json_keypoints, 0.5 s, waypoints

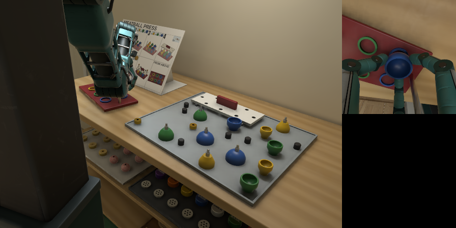R 560 201 60, 0 0 -100, -65 -76 0, 43, tips 0 -31 152, 25 15 152, -25 15 152. Base. Camera -317 -308 468, 84 28 -47, 33 -94 3
{"arm": {"points": [560.5, 201.3, 180.2, 581.0, 225.2, 60.2, 539.9, 177.7, 60.2], "thumb": [0.0, -30.6, 151.8], "index": [25.4, 14.7, 152.4], "middle": [-25.3, 14.6, 152.3]}, "base": [0.0, 0.0, 0.000]}

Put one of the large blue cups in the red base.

{"arm": {"points": [560.3, 201.3, 168.4, 576.1, 219.6, 48.4, 544.8, 183.4, 48.3], "thumb": [0.0, -18.6, 147.5], "index": [7.7, 4.4, 144.8], "middle": [-7.6, 4.3, 144.7]}, "base": [-0.1, 0.0, 0.000]}
